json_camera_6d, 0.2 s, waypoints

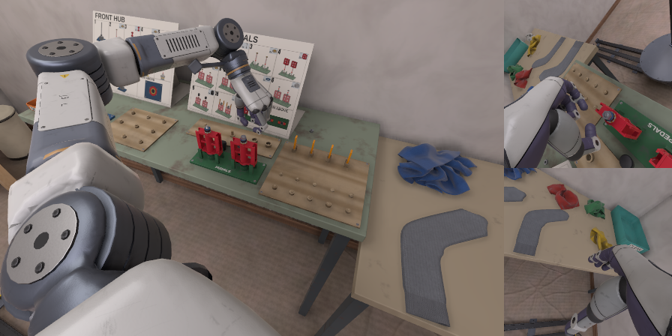R 574 305 97, 0 70 72, 74 -49 47, 96, tips 15 -12 123, 21 106 124, 4 106 125, -13 107 122, -28 104 102. L -2 -103 659, 1 69 72, -68 -52 51, 12, tips 17 -28 107, 17 -66 108, 6 -43 74, -10 -41 66, -21 -40 59. Base. Head 47 46. Camera 535, 0 -70 -72
{"right": {"position": [0.574, 0.305, 0.097], "rotation": [-0.677, -0.528, 0.513, 0.736, -0.485, 0.472], "gripper": 0.096, "thumb": [0.015, -0.012, 0.123], "index": [0.021, 0.106, 0.124], "middle": [0.004, 0.106, 0.125], "ring": [-0.013, 0.107, 0.122], "little": [-0.028, 0.104, 0.102]}, "left": {"position": [-0.002, -0.103, 0.659], "rotation": [-0.729, 0.497, -0.470, -0.684, -0.523, 0.508], "gripper": 0.012, "thumb": [0.017, -0.028, 0.107], "index": [0.017, -0.066, 0.108], "middle": [0.006, -0.043, 0.074], "ring": [-0.010, -0.041, 0.066], "little": [-0.021, -0.040, 0.059]}, "base": [0.000, 0.000, 0.000], "head": [0.828, 0.800]}

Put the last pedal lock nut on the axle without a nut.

{"right": {"position": [0.574, 0.304, 0.096], "rotation": [-0.677, -0.528, 0.513, 0.736, -0.485, 0.471], "gripper": 0.096, "thumb": [0.015, -0.012, 0.123], "index": [0.021, 0.106, 0.124], "middle": [0.004, 0.106, 0.125], "ring": [-0.013, 0.107, 0.122], "little": [-0.028, 0.104, 0.102]}, "left": {"position": [0.012, -0.112, 0.667], "rotation": [-0.606, 0.585, -0.540, -0.796, -0.434, 0.422], "gripper": 0.012, "thumb": [0.017, -0.027, 0.107], "index": [0.017, -0.066, 0.108], "middle": [0.006, -0.043, 0.074], "ring": [-0.010, -0.041, 0.065], "little": [-0.021, -0.040, 0.059]}, "base": [0.000, 0.000, 0.000], "head": [0.827, 0.800]}
